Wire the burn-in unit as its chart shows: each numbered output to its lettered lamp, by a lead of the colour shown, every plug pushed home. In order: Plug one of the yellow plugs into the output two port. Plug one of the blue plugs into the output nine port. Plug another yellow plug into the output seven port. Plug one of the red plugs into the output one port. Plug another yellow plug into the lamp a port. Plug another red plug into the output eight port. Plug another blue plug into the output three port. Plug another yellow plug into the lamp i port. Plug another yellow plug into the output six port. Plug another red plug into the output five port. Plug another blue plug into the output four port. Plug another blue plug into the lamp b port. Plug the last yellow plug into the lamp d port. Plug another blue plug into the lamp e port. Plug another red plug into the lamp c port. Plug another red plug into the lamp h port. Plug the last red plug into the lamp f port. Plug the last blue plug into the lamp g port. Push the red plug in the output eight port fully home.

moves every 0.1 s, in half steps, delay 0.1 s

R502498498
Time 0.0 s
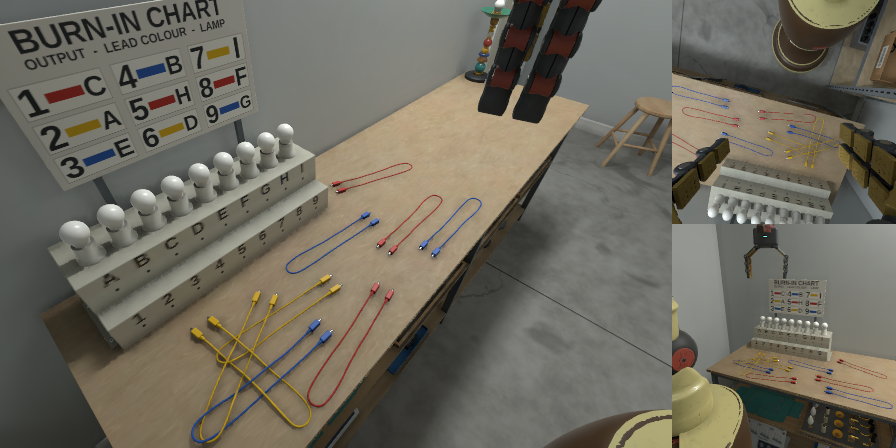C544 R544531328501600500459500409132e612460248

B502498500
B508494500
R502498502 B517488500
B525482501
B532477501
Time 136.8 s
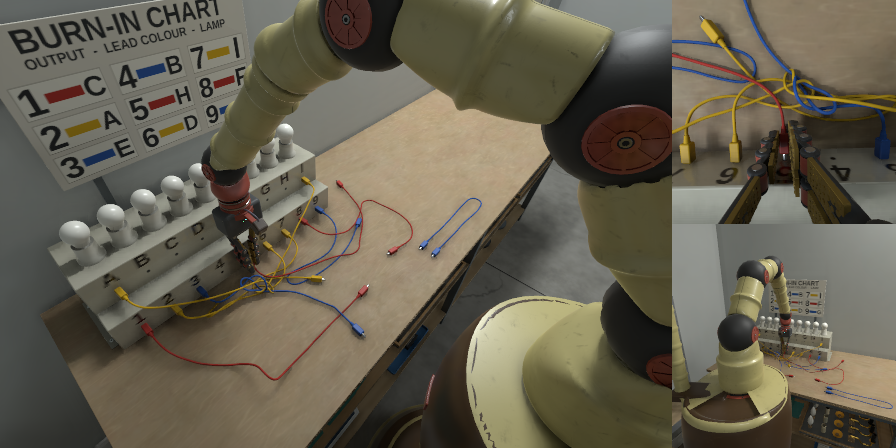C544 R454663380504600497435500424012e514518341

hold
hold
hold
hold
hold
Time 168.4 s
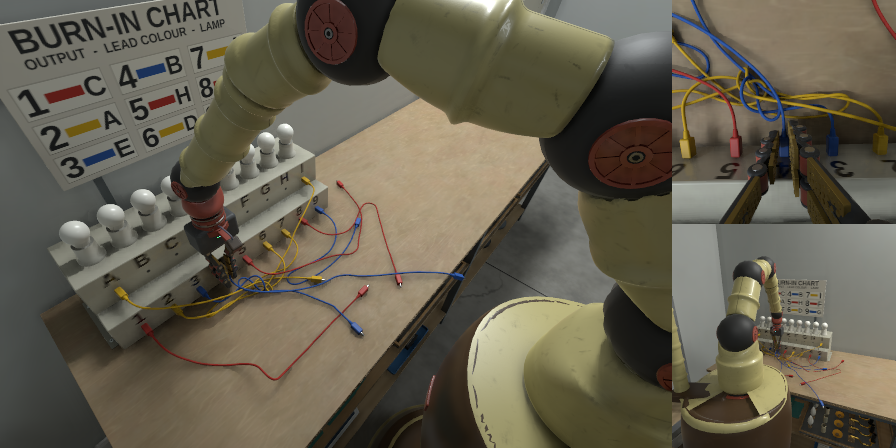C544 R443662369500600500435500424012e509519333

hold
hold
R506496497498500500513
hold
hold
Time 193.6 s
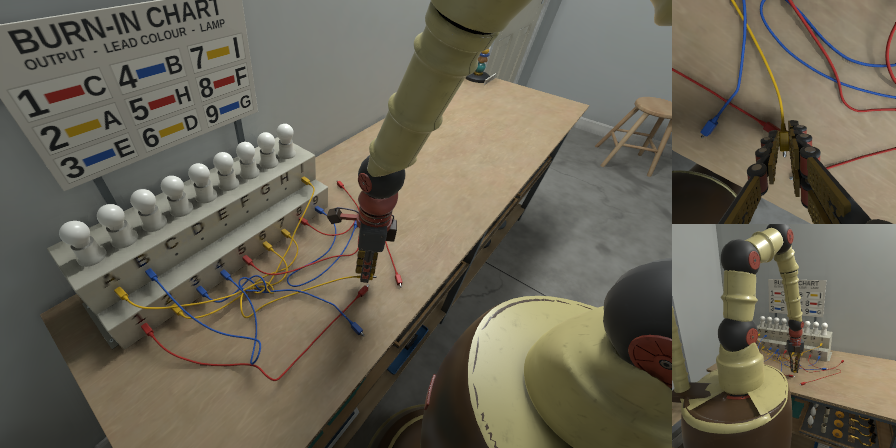C544 R524658370499600500512500599012e551493337

hold
hold
R502472498
R498444498500496500500
R480418498500474498500
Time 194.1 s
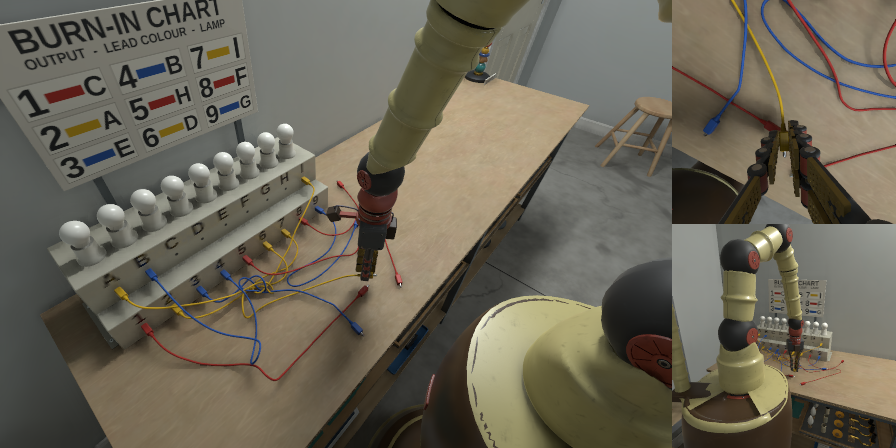C544 R523655370499600500511500599012e552492336

R458412495500450498500
R430430494500432498500
R412456495500422498500
R406480496500418498500
R408492494500418498500
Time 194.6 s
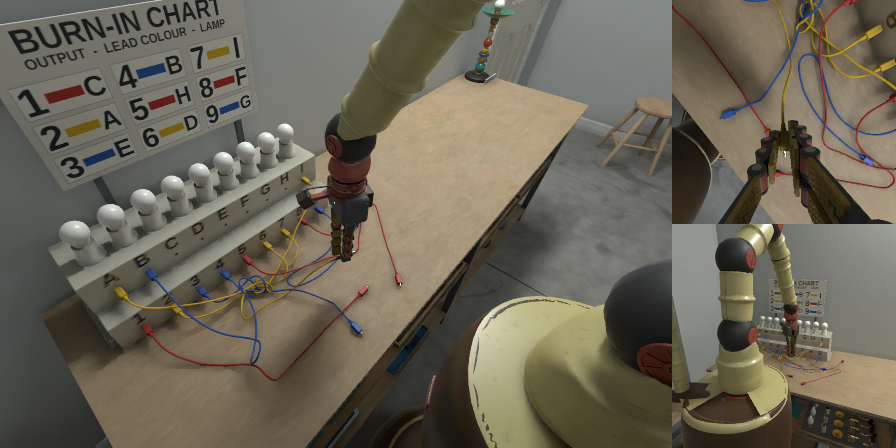C544 R508639369501600501459500591012e552483326

R414496495500418500500
R418496495500418502500
R420496495500418502500
R418496495502420500500
R418498495502420500500
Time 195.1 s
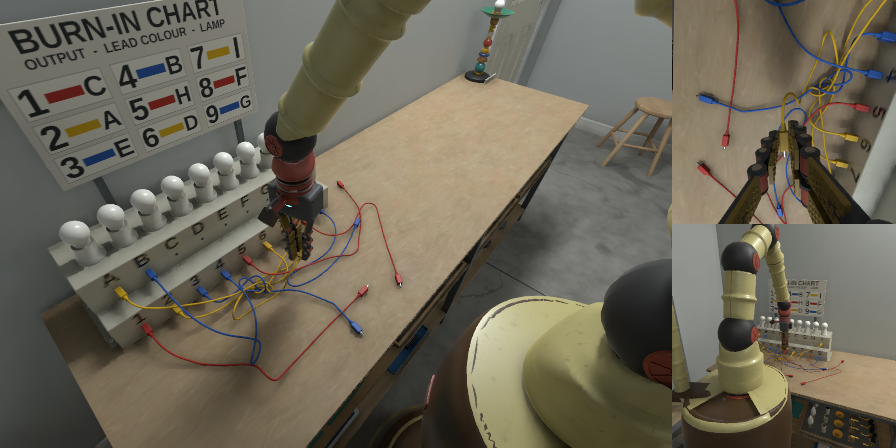C544 R485638368501600502408501538012e541488326

R418498495502418502500
R416496497502418502500
R414496497502420502500
R408498498502420502500
R401500504502420502500
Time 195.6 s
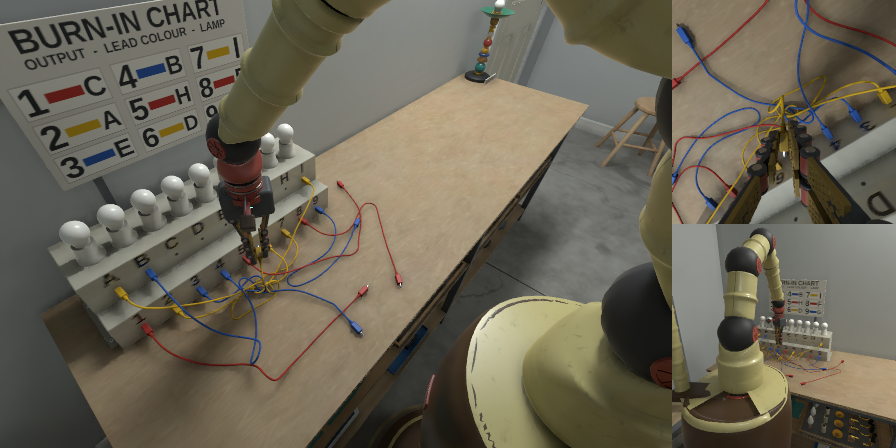C544 R462639368500600504406501466012e529494326

R401504514502428502500
R406508524500440502500
R431510528500464502500
R457510529
R482504519502498504500
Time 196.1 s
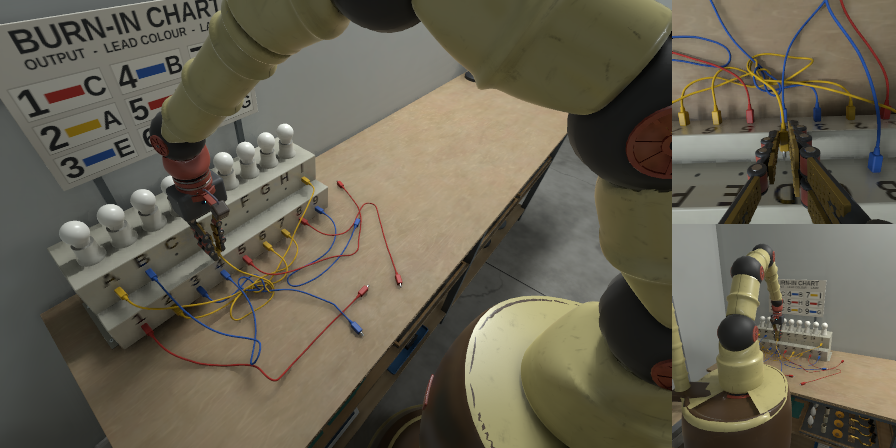C544 R439642373498600503435501424012e515506330

hold
hold
hold
hold
hold
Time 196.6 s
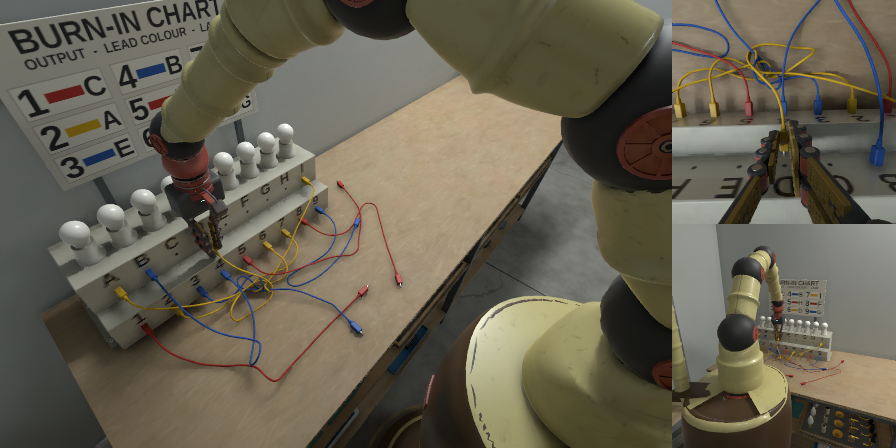C544 R437642374496600503435500424012e514508331

hold
R502496502
hold
hold
hold
hold
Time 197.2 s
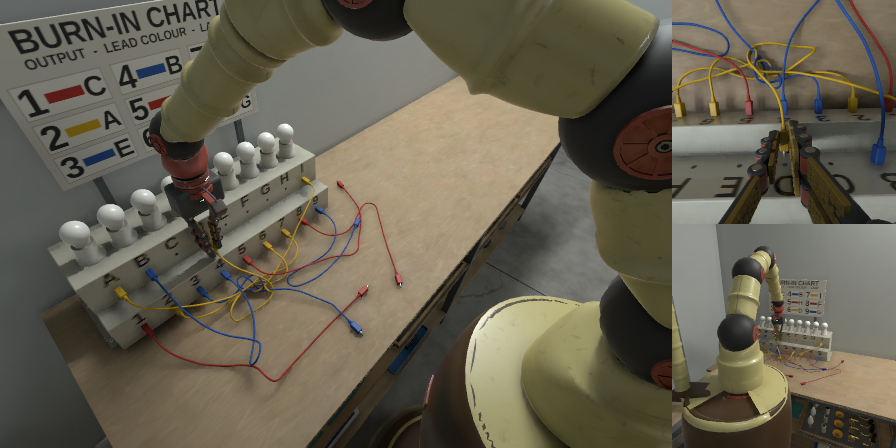C544 R437642375497600503435500424012e514508331

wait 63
R496498506496500496500
R489500509493500491500
R487500511493500493500
R491500507
R496496506
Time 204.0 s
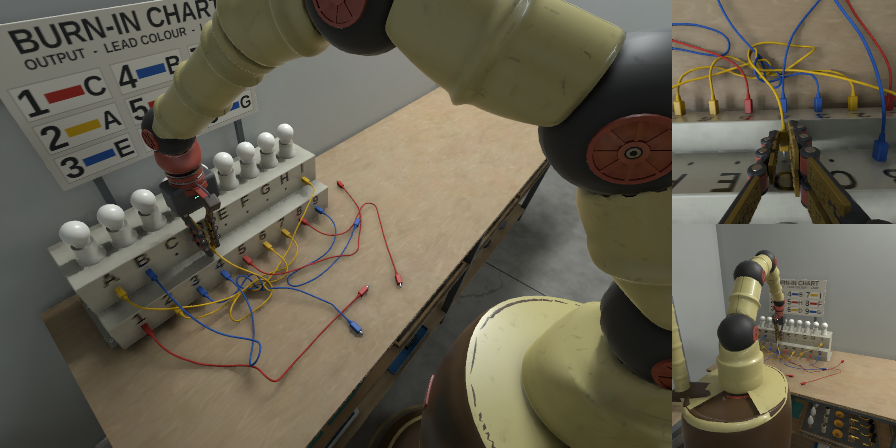C544 R435643376501600499435500424012e511513334

R498492504
R498494504
R496496504
hold
hold
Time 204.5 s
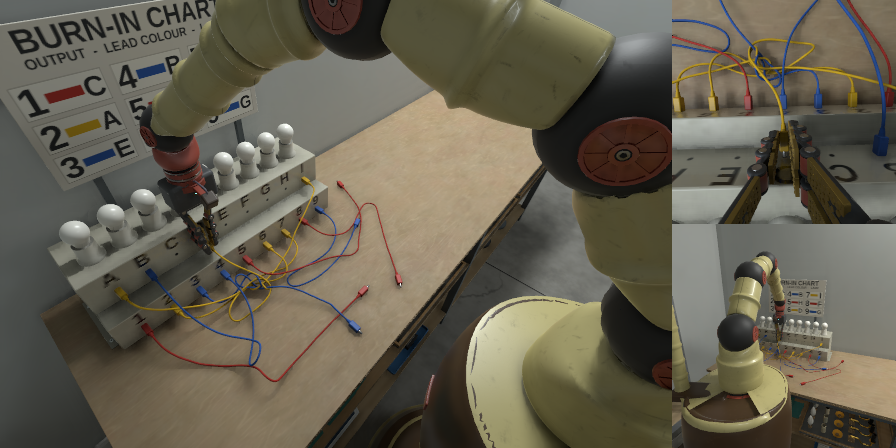C544 R434642377501600499435500424012e510514334

R498498502
hold
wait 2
R498496504502500502506
R496494504
hold
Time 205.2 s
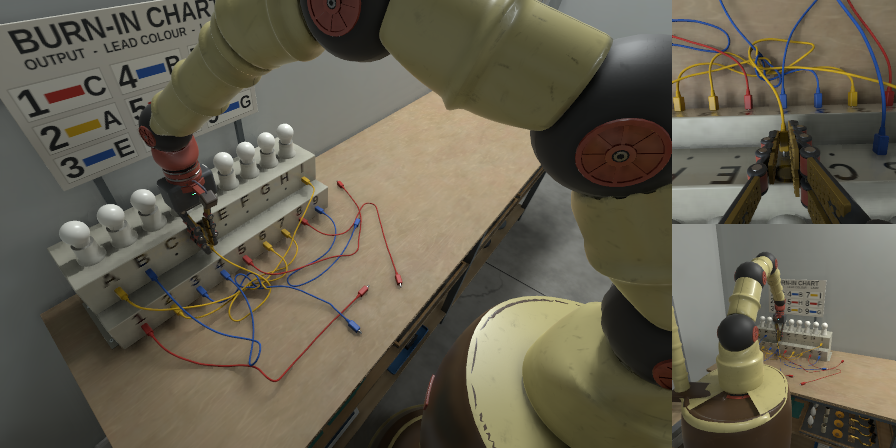C544 R434642377501600499435500424012e510514334

R494492505
R494490505
R493488507
R491488507
R491486507
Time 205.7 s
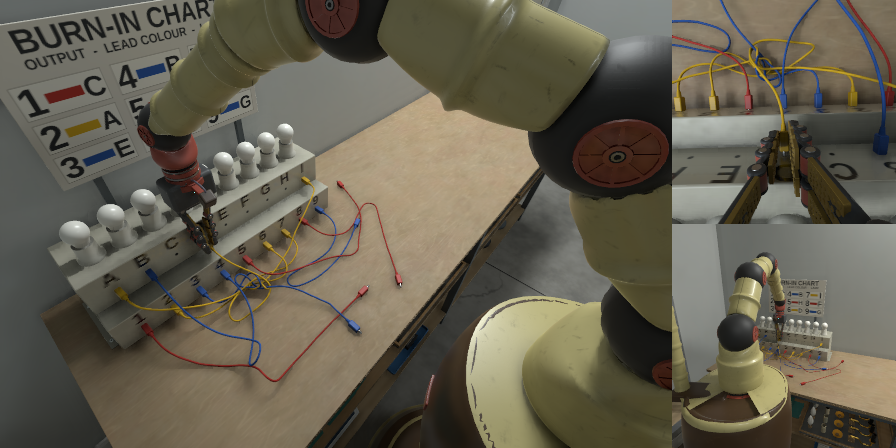C544 R434642377502600499435500424012e510514335

R489486509
hold
hold
R491484507
hold
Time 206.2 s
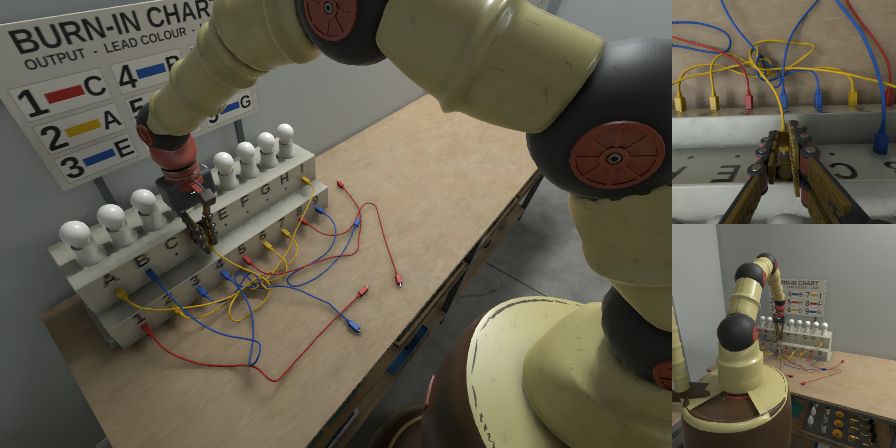C544 R434642378503600498435500424012e509515335

R491482507
R491480507
hold
R494482505
hold
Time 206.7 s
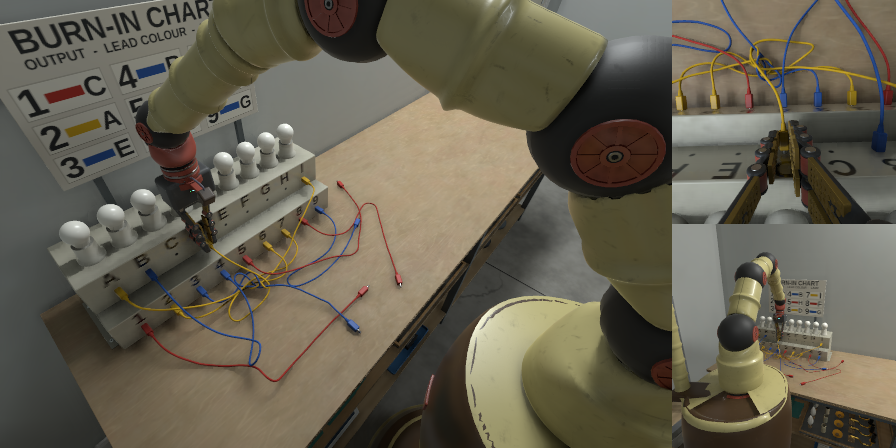C544 R433641378502600499435500424013e510514335

hold
R494486505
R494488505
R491490507
R489490509
